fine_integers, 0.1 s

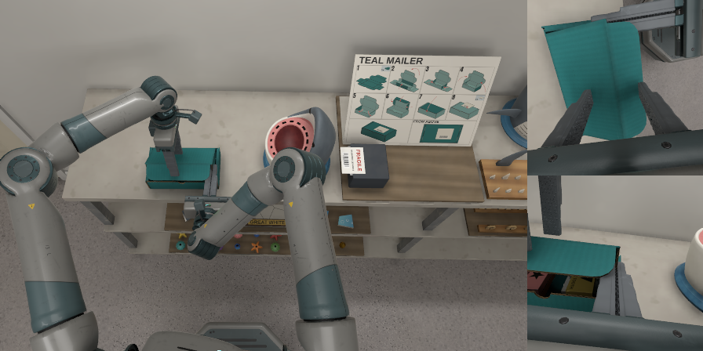R 647 45 85, 96 -1 -27, -1 -100 -3, 2. L 650 146 133, -21 -1 -98, -98 0 21, 71. Base. Camera 96 -105 1230, 42 0 -91, 0 -100 0
64678,4507,8489,-24926,450,-18886,178,64962,14633,13349,21059,-21066,-2179,7066,0,0,0

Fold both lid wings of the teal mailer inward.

64665,4487,8296,-25039,571,-18785,1378,64982,14757,12231,21046,-21057,-2177,7066,0,9,-6
